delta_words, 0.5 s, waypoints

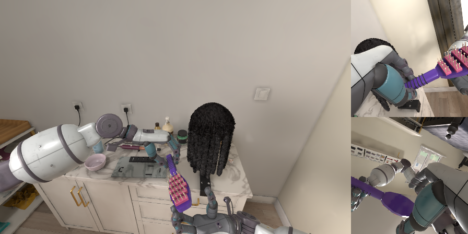R 52 455 280, -43 -90 7, -87 39 -31, 99, tips 21 -2 153, 30 117 155, 6 117 155. L -20 418 419, 43 90 -11, -88 39 -29, 17, tips 23 -39 153, 34 -76 154, 7 -78 155. Base. Head 6 29. Camera 750, 0 48 88, 100 0 0

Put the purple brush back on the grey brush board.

R right 94 down 37 near 24 tipaway 0 open 1t500499500i500501500m500500500 L left 83 down 3 away 52 ccw 2 close 15t508455479i495529487m500516493 B500500500
